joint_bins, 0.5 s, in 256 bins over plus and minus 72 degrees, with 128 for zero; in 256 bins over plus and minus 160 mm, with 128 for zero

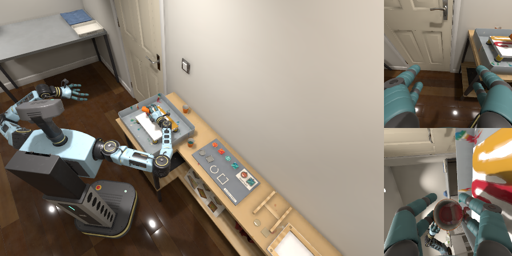R joints 92 105 -104 116 -5 31 -92, 485 -332 140, 73 67 -15, -16 -4 -99, 38, tips 19 -27 131, 19 27 131, -19 27 131, -19 -27 131. L joints 51 63 -32 128 -105 60 -75, 508 137 197, 64 -57 -52, -67 -74 0, 100, tips 19 58 131, 19 -58 131, -19 -58 131, -19 58 131. Torso joints 603. Base. Camera -420 -643 1174, 61 0 -79, 11 -99 8

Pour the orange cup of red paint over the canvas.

129 142 124 122 135 149 123 87 128 128 128 128 128 128 128 128 128 128 128 128 128 128 128 128 128 128 128 228 128 128 128 128 128 128 128 128 128 128 128 128 128 128 128 128
